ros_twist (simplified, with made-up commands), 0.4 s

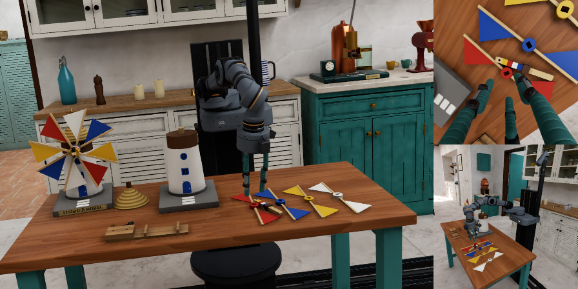R 656 12 76, -15 -7 -99, 12 99 -9, 48. Base. Camera 2079 -183 583, -97 7 -24, 9 99 -9

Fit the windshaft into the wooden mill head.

twist: {linear: {x: 0.000, y: 0.000, z: 0.000}, angular: {x: -0.01, y: 0.00, z: 0.00}}
gripper: {position: 0.048}
cmd_vel: {linear: {x: 0.000, y: 0.113}, angular: {z: 0.001}}
